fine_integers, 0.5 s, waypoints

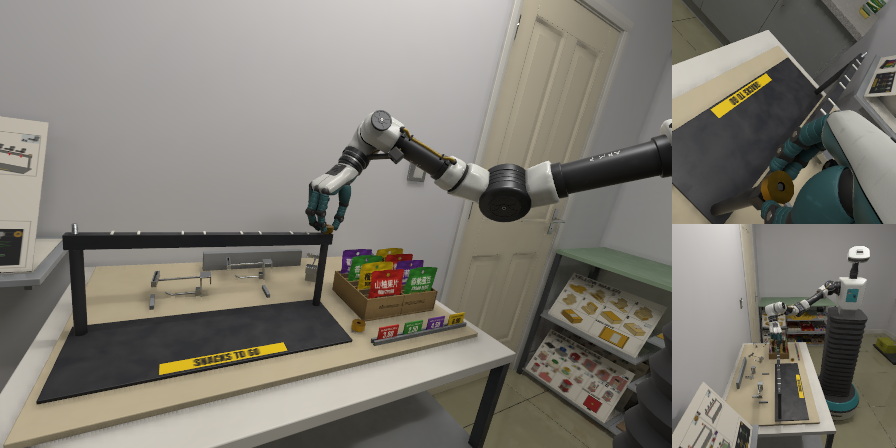R 522 -532 1064, -1 0 -100, 89 46 -1, 25, tips 15 26 124, 24 65 125, 6 67 125, -10 40 66, -22 40 59. Base. Camera 696 104 1230, -28 -93 -24, -96 25 14
52243,-53236,106354,-16300,-26775,111,2493,1520,2622,12404,2382,6528,12539,614,6701,12488,-1011,4032,6580,-2180,3957,5922,0,0,0

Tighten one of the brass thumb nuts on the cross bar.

52205,-53246,106350,-26575,-16730,94,488,1846,5725,11200,2172,4925,11967,533,4859,11719,-1006,4027,6097,-2063,3962,5463,-3,1,4
